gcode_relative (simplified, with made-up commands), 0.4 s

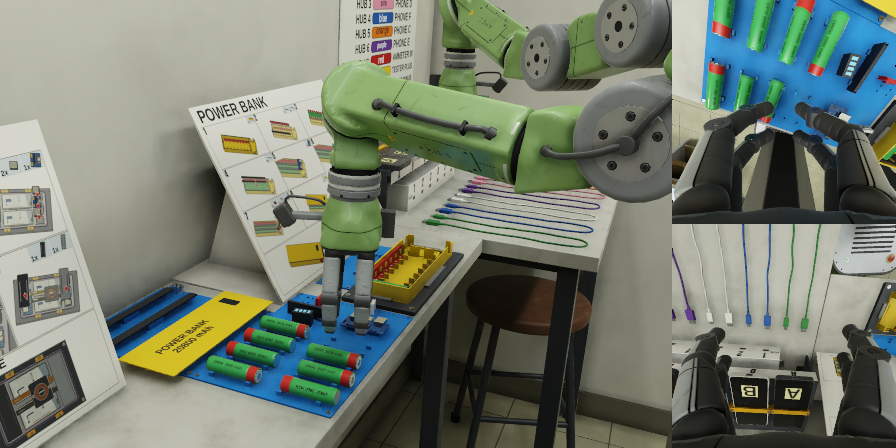R 327 -514 144, 0 0 -100, 0 100 0, 126, tips 18 -74 147, 18 74 147, -18 74 147, -18 -75 146. L 346 95 53, 1 3 -100, 23 -97 -3, 23, tips 19 19 147, 18 -20 147, -18 -19 146, -18 19 146. Base. Camera 127 829 420, 29 -90 -31, -95 -32 3

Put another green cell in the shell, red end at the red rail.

T1 G91 G1 X0.0 Y0.3 Z0.1
T2 G91 G1 X-0.7 Y18.0 Z-1.4 A-1.6 B0.4 C-16.1 S22.7
